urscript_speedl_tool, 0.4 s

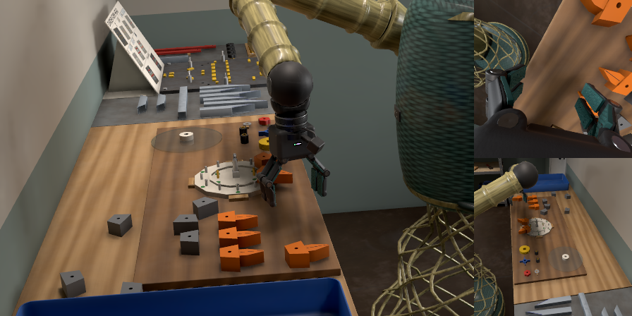R 77 619 1376, 0 100 0, -94 0 -33, 97. Camera 704, -2 36 93, 100 6 0

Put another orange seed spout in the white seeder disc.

speedl(in_tool([0.239, 0.059, 0.032, 0.00, 0.00, 0.21]), a=5)
rq_move(34)
